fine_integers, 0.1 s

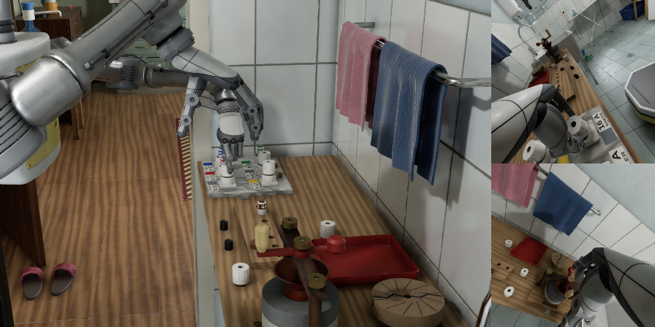R 536 -289 1168, 0 0 -100, 100 0 0, 104, tips 9 -10 133, 25 112 135, 7 113 135, -11 113 131. L 505 367 857, 0 0 -100, -26 96 0, 26, tips 14 -21 133, 16 -79 135, 7 -47 72, -11 -44 64. Base. Camera 625 -1321 1492, -4 94 -35, 100 4 0
53634,-28871,116834,-22198,-22203,25,10370,876,-995,13308,2489,11223,13493,652,11267,13535,-1137,11306,13135,50519,36657,85681,4175,-31119,26,2551,1384,-2140,13340,1622,-7928,13538,708,-4695,7185,-1062,-4435,6374,0,0,0

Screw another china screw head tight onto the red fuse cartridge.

53624,-28861,116847,-22194,-22203,18,10370,876,-993,13308,2491,11222,13493,654,11266,13535,-1140,11305,13136,50517,36681,86238,4184,-31115,23,2631,1373,-2020,13430,1624,-8005,13535,708,-4641,7876,-1063,-4354,6961,19,2,-3
